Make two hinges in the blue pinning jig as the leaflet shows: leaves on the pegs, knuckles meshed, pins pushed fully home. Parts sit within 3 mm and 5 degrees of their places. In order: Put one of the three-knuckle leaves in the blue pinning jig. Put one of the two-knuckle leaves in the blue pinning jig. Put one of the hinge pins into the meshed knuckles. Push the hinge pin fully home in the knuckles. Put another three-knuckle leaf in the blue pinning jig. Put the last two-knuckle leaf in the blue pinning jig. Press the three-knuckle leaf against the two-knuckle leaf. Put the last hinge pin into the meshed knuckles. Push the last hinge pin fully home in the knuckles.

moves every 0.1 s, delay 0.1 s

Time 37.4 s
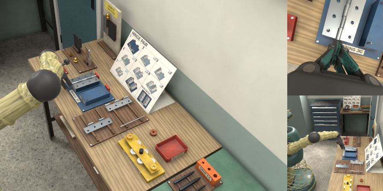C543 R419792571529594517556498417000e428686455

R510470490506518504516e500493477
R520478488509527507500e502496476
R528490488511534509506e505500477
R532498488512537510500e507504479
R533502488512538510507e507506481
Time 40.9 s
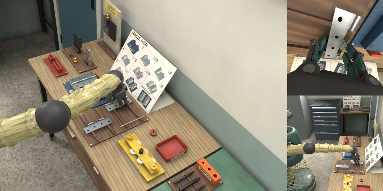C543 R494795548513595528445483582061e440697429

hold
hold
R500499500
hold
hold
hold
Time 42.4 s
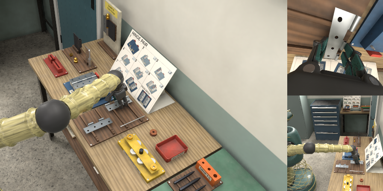C543 R494795548513595528445483582051e440697429

R495481501e497494496
R482477506
R468478510
R457482513
R451489515e487479506
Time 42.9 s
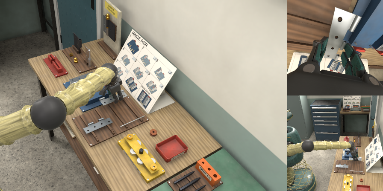C543 R485786551514595529445483582051e437692428

R453494514e489483507
R460497512e490485508
R471500508e493491507
R482502506e497496505
R492503503
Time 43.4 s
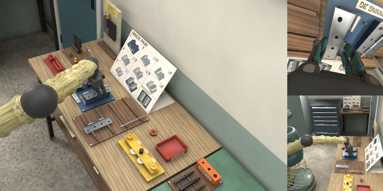C543 R464784556514595528445484582051e430682432

hold
R500501500
hold
hold
hold
R499501500
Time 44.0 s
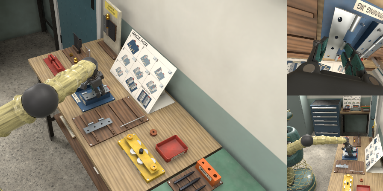C543 R463785557513595528445484582051e430682433

R499504500
R499506500
R499505500
hold
hold
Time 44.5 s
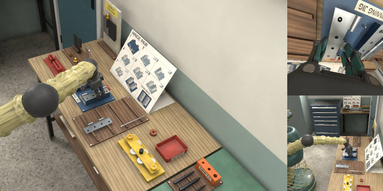C543 R463788556513595528445484582051e431683433

hold
R500501500
R500504500
R500505500
R500504500
R500503500
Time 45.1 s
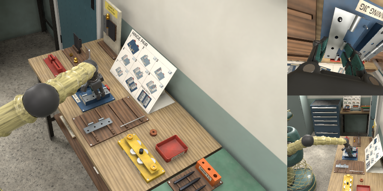C543 R463789556513595528445483582051e431683434

R500502500500500500510
hold
R500500500
hold
hold
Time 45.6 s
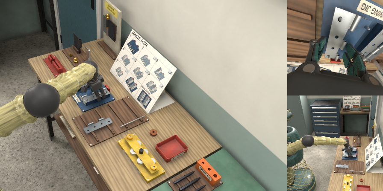C543 R463790556513595528445483582061e431684434

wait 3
R500500500
hold
hold
R499500500
hold
R499498500
R499492498
R499486494
R500486481499500502500e501501477
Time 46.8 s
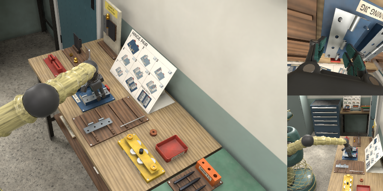C543 R463789556513595528445483582061e431683433

R502490467498499505500e505507465
R505496456497499506500e507510458
R505500452496499507500e507512456
R504503451496498508500e506515457
R505504450496498508500e504516457
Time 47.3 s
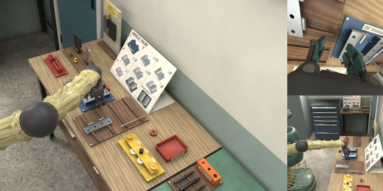C543 R465785536504597524445482581061e433686415

R505504449496498507500e502517459
R504503451496499507500e501517461
R503504456496499507500e501516467
R503505464496499506500e500513474
R502506476497499504500e500509484
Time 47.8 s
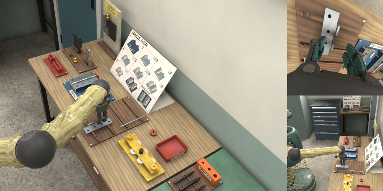C543 R468787510491598518445480581061e434695393

R501506486e501506492
R500504494498500501500e501503498
Re501501501
hold
hold
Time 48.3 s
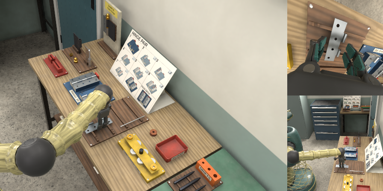C543 R469789505488598516445480581061e435698388

R498507502
R497515503
R497517504
R498514503
R498508502
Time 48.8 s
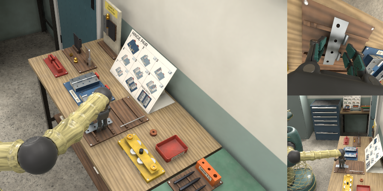C543 R468795506488598516445480581061e436699390

hold
hold
R500499500500499500479
R500499500
hold
